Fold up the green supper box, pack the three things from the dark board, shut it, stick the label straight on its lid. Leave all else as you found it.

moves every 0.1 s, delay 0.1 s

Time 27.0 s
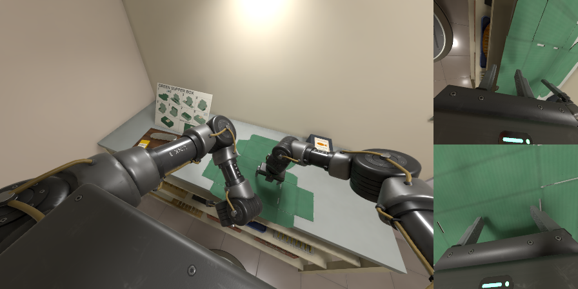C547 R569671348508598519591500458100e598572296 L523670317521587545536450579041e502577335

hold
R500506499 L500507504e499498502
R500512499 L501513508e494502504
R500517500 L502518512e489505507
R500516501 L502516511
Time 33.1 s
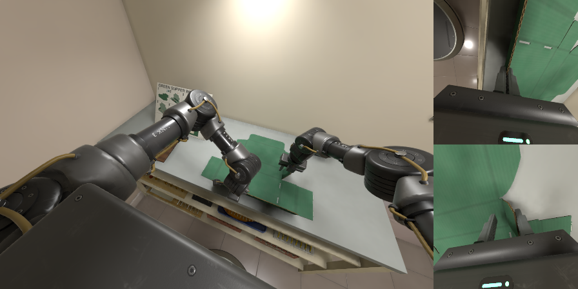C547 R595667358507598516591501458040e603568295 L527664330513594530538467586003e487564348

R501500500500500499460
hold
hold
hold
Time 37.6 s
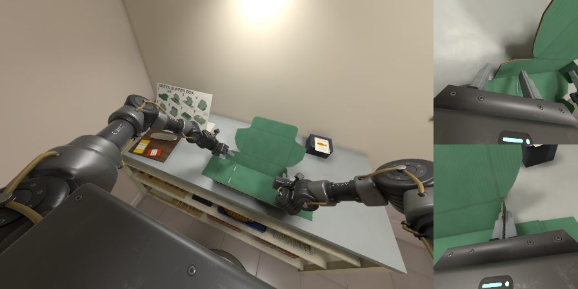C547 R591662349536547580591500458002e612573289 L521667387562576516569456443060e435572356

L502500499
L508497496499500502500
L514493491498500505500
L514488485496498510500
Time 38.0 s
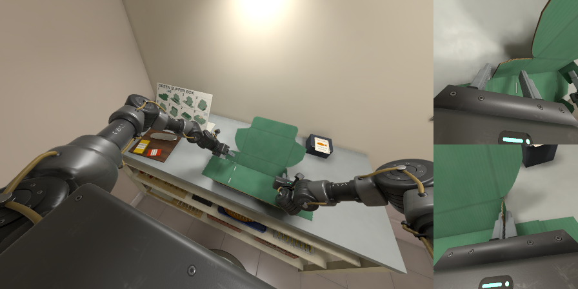C547 R591662349536547580591500458002e612573289 L522667386562577516570456443060e436571356

L508486481495496514500
L508485478494496516500
L509487479494496517483
L509490482494496518500
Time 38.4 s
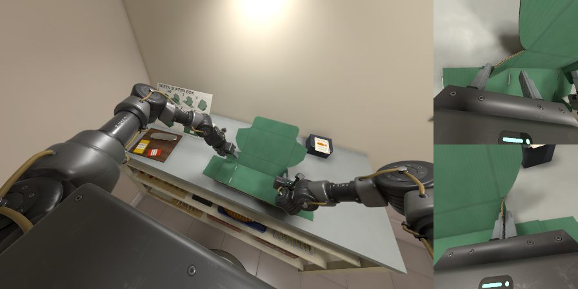C547 R592662349538547580591500458002e612573289 L525661379543589513581468450060e447561359

L509493485494496519500
L508498489495497519500
L507503491495497520486
L505508493496497520500
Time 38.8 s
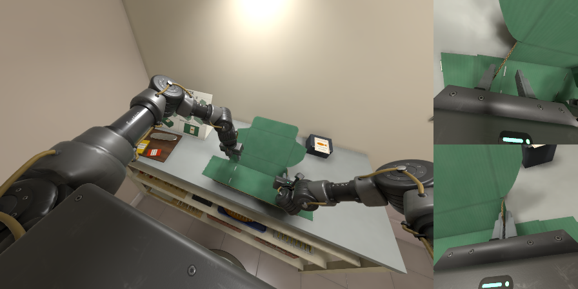C547 R591662349537547580591500458002e612573289 L528660374520598508588486455031e465556357

L505511494495498518500
L502519493494499513500
L499525493494499509500
L497521495
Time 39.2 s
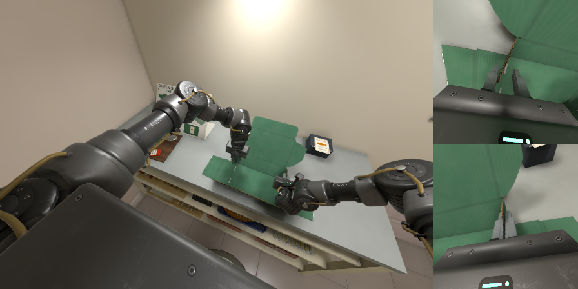C547 R591662350537547580591500458002e611573289 L529665372503600502591498458030e479559352

L498510498498500502500
hold
hold
hold
L501500500500500500470
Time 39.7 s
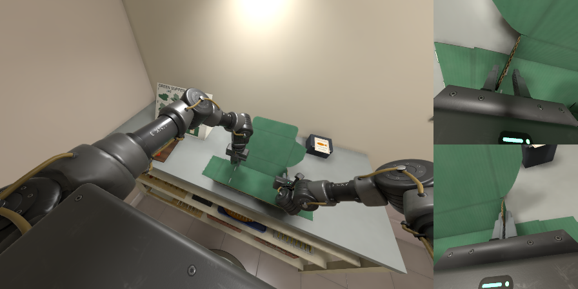C547 R591662349537547580591500458002e612573289 L529669371500600499591500458030e483563350

hold
hold
L500500500
hold
hold
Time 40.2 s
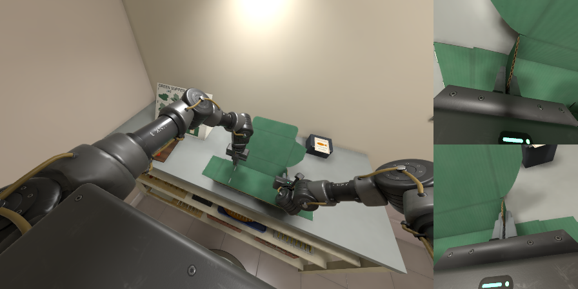C547 R591662350537547580591500458002e611573289 L529669371500600499591500458003e483563350

hold
hold
R500501499500500500538
hold
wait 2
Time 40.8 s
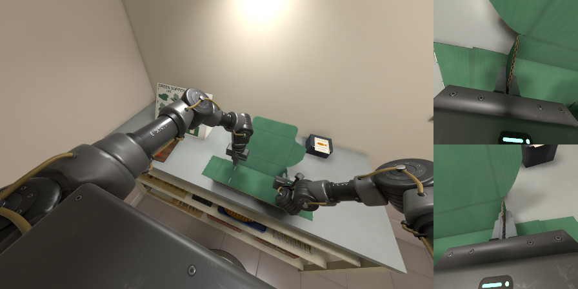C547 R591663349536547580591500459009e611572289 L529669371500600499591500458002e483563350

R499500501
hold
R498499499497500501500
R497497497490500504500
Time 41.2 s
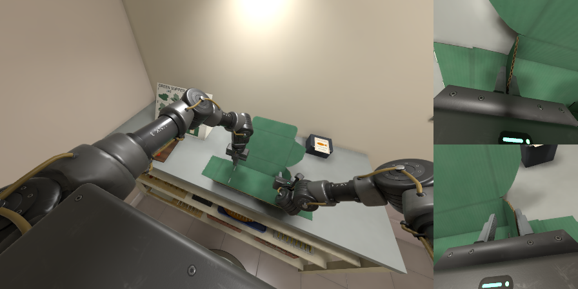C547 R591663349537547580591500458040e611573289 L529669371499600498591500458002e484563350

R495495497485501507500
R492493498484501508500
R486492502488501506500
R477491509492500503500
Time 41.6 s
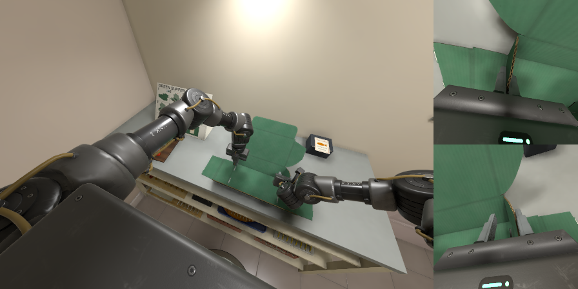C547 R589661349533561572591500458040e619576283 L529669371499600498591500458002e483563350

R471494516496500501500 L500500501501500499500
R468499521
R472506525
R480514529 L500501500
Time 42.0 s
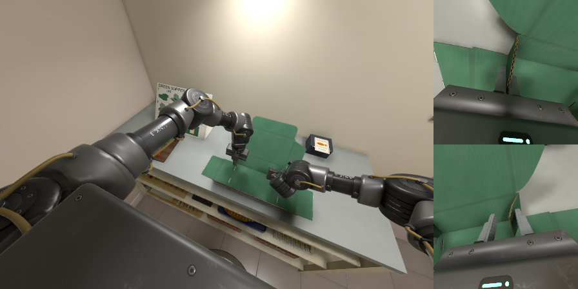C547 R579659354532567567591500457040e611581286 L529669371500600499591500458002e484563350

R489514525
R495509515
R502496495498499502500 L501500500
R510482474495498506500e530487488
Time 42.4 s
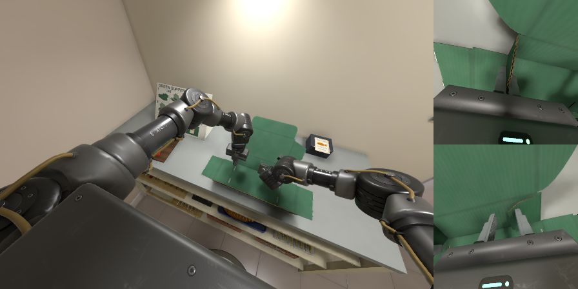C547 R574664362532568567590499457040e605582289 L529669371500600499591500458002e483563350

R518474458492497508500 L500501499504500499500
R522474450490496510500 L500503498510500496500
R524481446490495510500 L499505497514500494500
R525488445490496511500 L498505497516500492500e474506509
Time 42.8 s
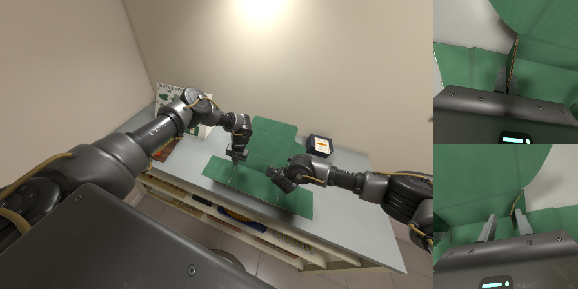C547 R579656350523575561592504460040e617577283 L529669371501600503591500458002e481563351

R526498444491497509460 L498505497516500492500e475510507
R527506444491498507500 L498505497516500492500
R526515444492499504500 L499506498516500493500
R526519445493500503500 L500506498516500493500
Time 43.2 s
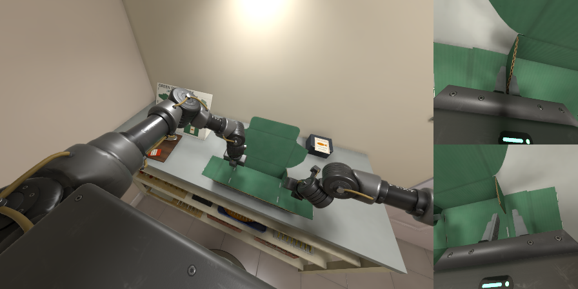C547 R589654329511584553593510464022e636573268 L528671370511597523591500458002e472565354

R522521445493501501500 L499506498516500493500
R514522445494501500500e517507467 L499507498515500493500
R499520449495501499500 L499508499512500494500e491519498
R484519455495502498500 L499510500508500496500e491520497
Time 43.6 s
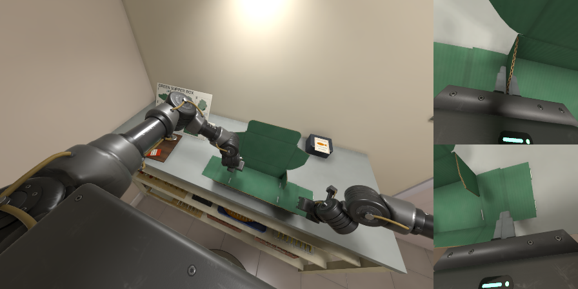C547 R596661309510589545592509462000e644576253 L528672369520588542591500458002e469569354

R470516471495503497500 L499511500e492518497
R458511495495503495500e446508574
R462506512497503494500e439498581
R479501515e457492554
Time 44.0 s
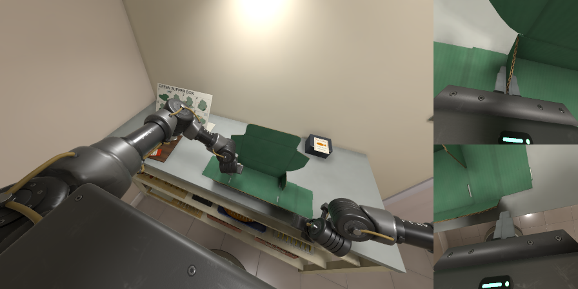C547 R587668297514591540591504459000e637581264 L528674370523583550591500458002e466574355

Re482495520
R501500501
hold
hold
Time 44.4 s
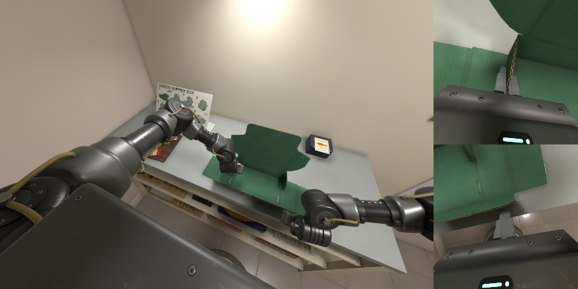C547 R582668299518590539591500458000e626579276 L528674369523583550591500458002e466574354

R506497515
R513494527
R515490535
R508489536
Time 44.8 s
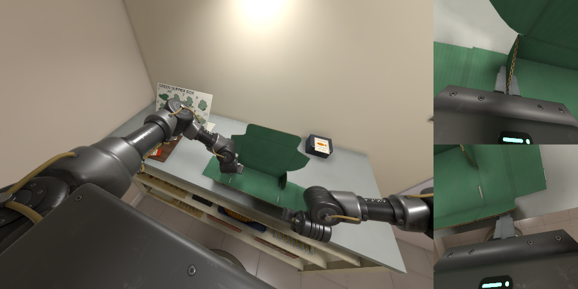C547 R585666305518590539591500458000e629576274 L528674369523583550591500458002e466574354

R498488537
R488489537
R479492532
R473496526
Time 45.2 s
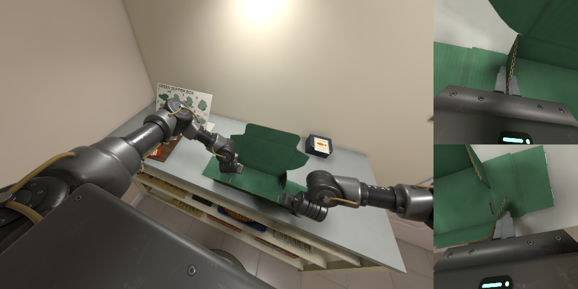C547 R584663316518591538591500458000e627573278 L528674369524583550591499459002e466574354

R467501517e465496528
R468503510500500501500e470497523
R493500502501497505500e509495495
R524498495503495511500e553497457
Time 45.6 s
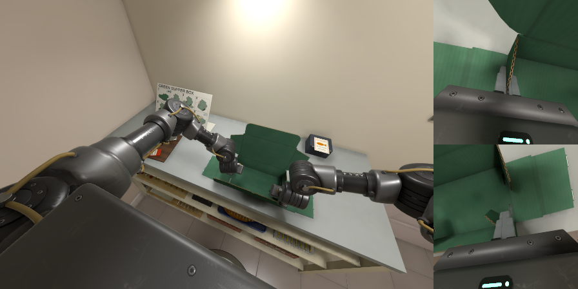C547 R573662323518591539591500458000e615572287 L528674369523583550591500459002e466574354

R544500489507497515500
R544506484510500516500
R534510481512503515500
R524511481514505513500
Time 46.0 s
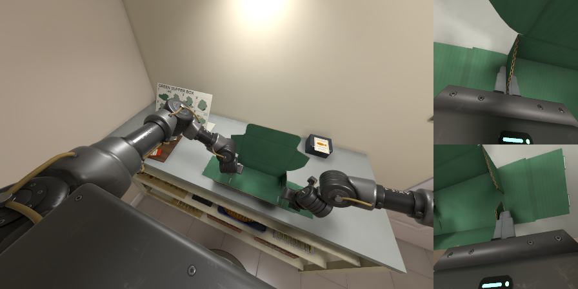C547 R583662320502589545591518461000e636573268 L528673370523583550591500458002e465574355

R514510480516506512500
R509509478518506510500
R506508477518506509500
R506508476518507508500
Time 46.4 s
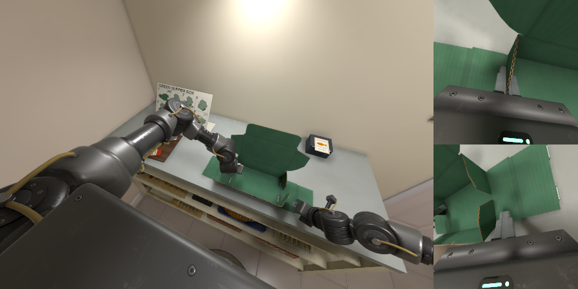C547 R590666312492578561584539461000e648583240 L528673369523583550591500458002e466574354

R506507477518507508500
R506507477518507507500
R505504485513505505500
R503502493
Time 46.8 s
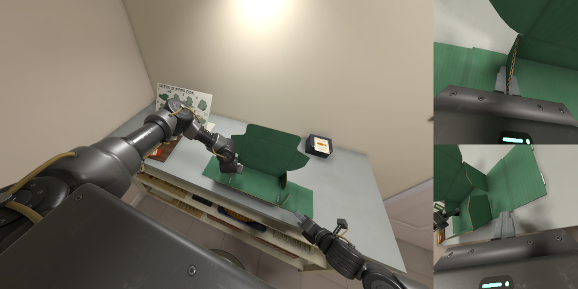C547 R592668304491562578576555465000e647594220 L528673369523583550591500458002e466574354

hold
hold
hold
hold
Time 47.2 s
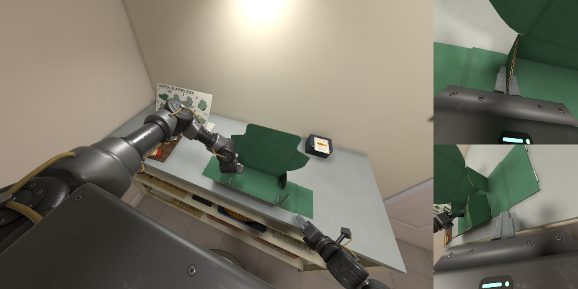C547 R592669302491557582574559467000e646597216 L528673369523583550591500458002e466574354

hold
R501501502
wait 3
R501502505500499500500 L499507501497500496500
R501503507 L499504501495500492500
R501504509 L500502501494500488500
R501504511 L500500501494500487500
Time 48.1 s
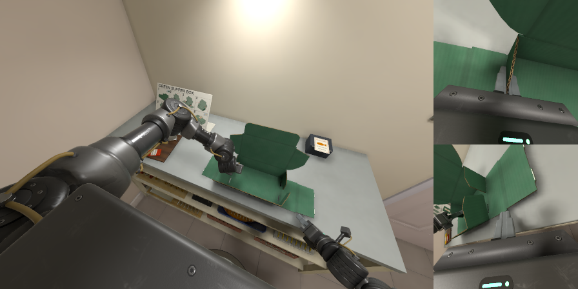C547 R593669303491557582574559467000e646597217 L528673369527583548591495458002e461574355

R506503522e500496517 L500500501495499489500
R510501533e501493524
R508499530500500501500 L501506500500500500500
R500498517501500502500 L502507500502500506500
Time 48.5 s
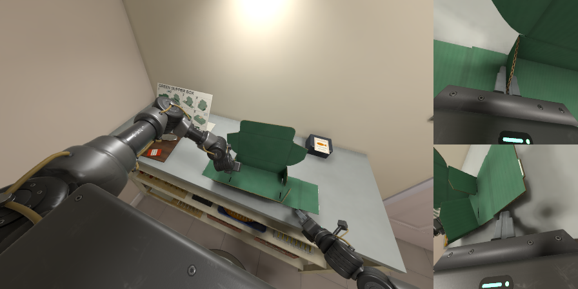C547 R595670310491557582574559468000e646596222 L528672369534582545590486459003e457573356

R493495507505503502500 L503508498504501508500
R489493505509506501510 L503508497504502509500
R488490505513509501507 L502511497
R490487505515511501517 L501514498501501503500
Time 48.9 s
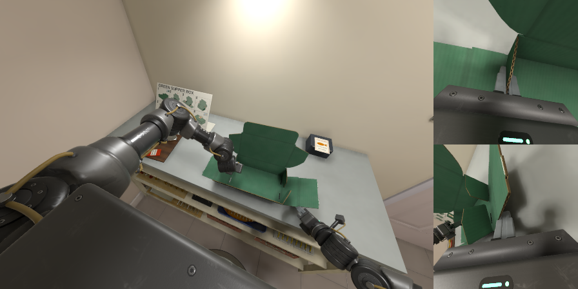C547 R593668314492552585572562468000e644598224 L528673369525583549592497460002e464574354

R490483507516512502500 L501515499
R490482509516513502532
R490482512516514503500 L501515499
R490484513516515503522
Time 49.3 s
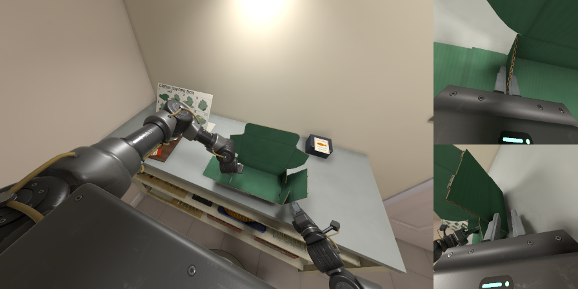C547 R590662317506532594565570472035e632615224 L529674370524583551592498460003e466575354

R491489514516515503500
R494493516515515503514e453537502
R498497519514515502500e451535501
R501498525512514501503e452530503 L500515499
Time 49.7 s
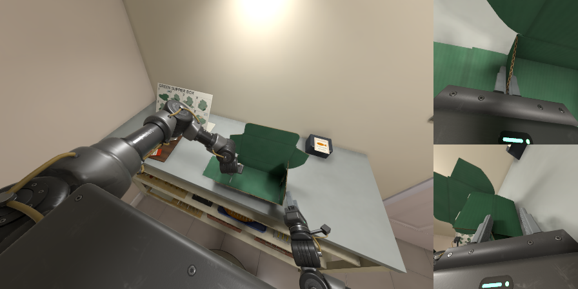C547 R587658321521516596558577474063e620625226 L529674370524583551592498460003e466575355

R506500532508509500500e464520507
R509500537503505499500e480509511
R502500529497501495500
R490499519493499490500
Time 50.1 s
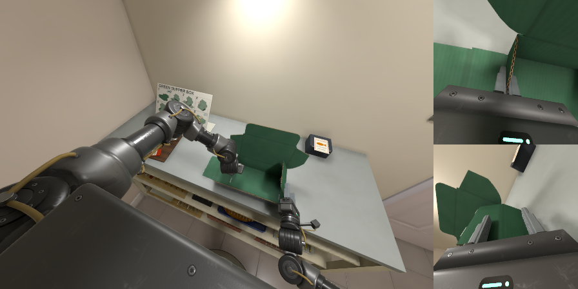C547 R589657330533505594554581477066e607633227 L529674370522583552592500461002e467576354

R480503511490497486500
R476506511489496485497
R478509510487496485500 L501515498498501500500
R482510509486495486496
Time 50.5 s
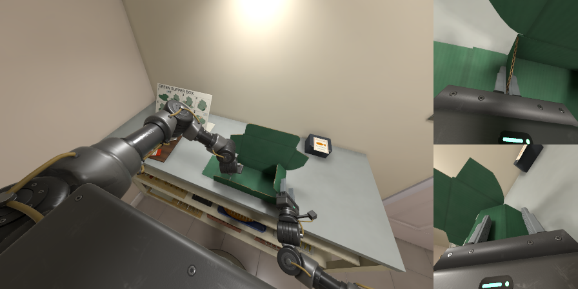C547 R586656335531509595566570472063e606632231 L528674371523583552591500459003e465575355

R486511509485494491500
R489512508484493495500
R491512507484492500500
R494511507483492502495
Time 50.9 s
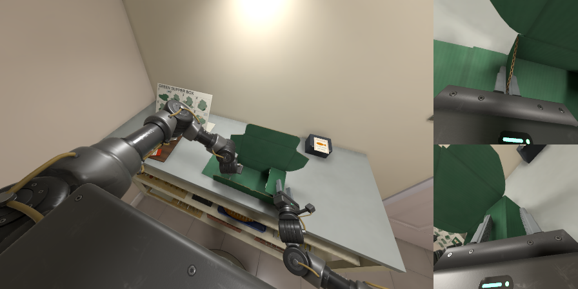C547 R582658335523523595577555468059e612629232 L528674371523582552591501459003e466575355

R497510507482491504500
R500508508481491504500
R504508508481490505500e535465513 L502515498
R505507508480490504500e532463516
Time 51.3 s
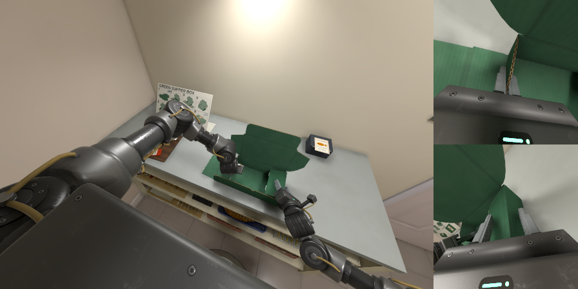C547 R581660336510543590579551467054e624620233 L529674370523582552591500459002e467575354

R507506509479491503497
R507505510479491502500
R507505511479492499497
R506506510479493496496
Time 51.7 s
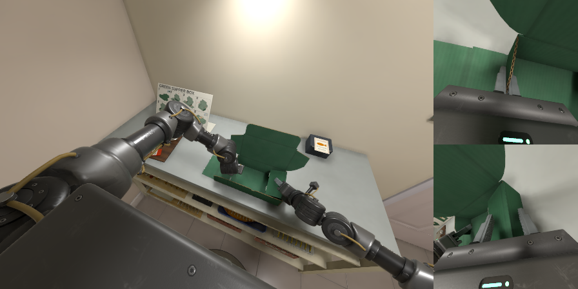C547 R582661339497563577581547465052e633608240 L529674371523582552592500460002e467576354

R505506508480495492500
R504506507480496489495
R504508505482497486497 L501515498
R503509505483498484497
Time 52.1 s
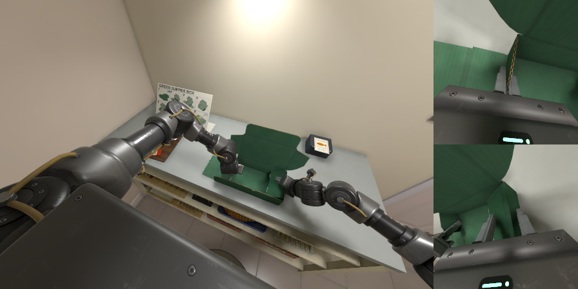C547 R583662341497580559587532462044e632600255 L529674370522582553592500461002e467576354

R503513503486499483500
R503514501489500484495
R503517501493500488500
R505518500496500493492
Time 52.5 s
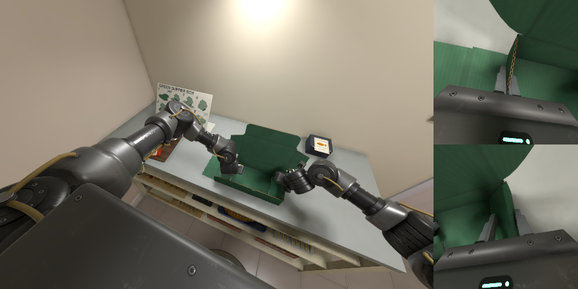C547 R583665341513589544591507460038e622597270 L529674370523582552592500460002e467576354

R507514499
R507508498499500500490
R509502499500500500486
R509500499
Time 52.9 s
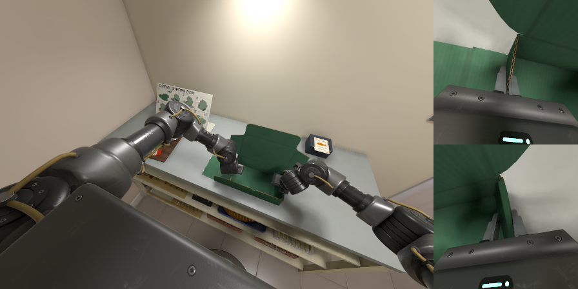C547 R585668341518589542592500460025e620598272 L529674370523582552592500460002e467576354

R508500499
R507501500498501498490
R507501500499501498490
R505501501499500498492 L501515498
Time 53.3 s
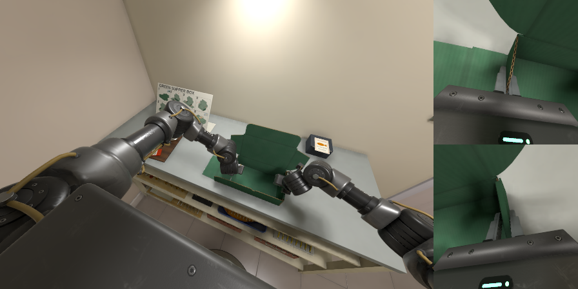C547 R586668340517589542592502460016e622597270 L529674370523582552592500460002e467576354

R504501501499500499493
R503501502499500499495
R502501502499500499495 L500515498
hold
